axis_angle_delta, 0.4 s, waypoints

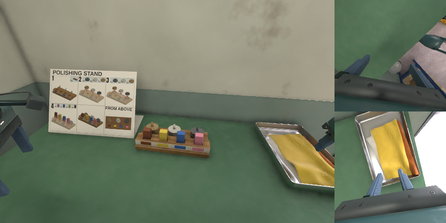R 400 -524 141, 31 -13 -94, -30 -95 4, 43. L 372 297 198, -1 0 -100, -97 -23 1, 109. Base. Head -6 31. Camera 119 -9 472, 85 -9 -52, -10 -99 0

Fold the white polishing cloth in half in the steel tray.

right position: -3.3 -2.4 0.0; rotation: 0.00 -0.04 -1.00 3.3
left position: 0.1 0.0 0.0; rotation: 0.61 0.35 -0.71 0.3
base: 0.0 0.2 3.3
head: 0.0 0.1
